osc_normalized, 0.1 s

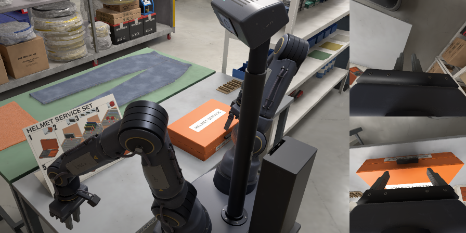R 269 -445 135, 30 0 -95, -1 100 0, 104. L 295 404 182, 9 3 -100, -25 97 0, 20. Base. Camera -364 670 976, 56 -62 -54, -74 -67 0

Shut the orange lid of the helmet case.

[0.000, 0.000, 0.043, 0.000, 0.000, 0.000, -0.89, 0.000, 0.000, 0.000, 0.000, 0.000, 0.000, 0.63, 0.000, 0.000, 0.000]
